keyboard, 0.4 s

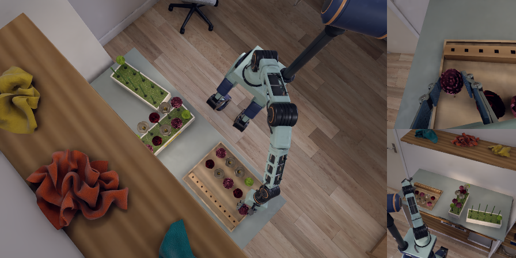R 277 1213 -226, -22 87 -45, -89 0 45, 53. Base. Camera 1260, 0 98 18, 100 0 0

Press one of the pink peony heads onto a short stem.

> x7
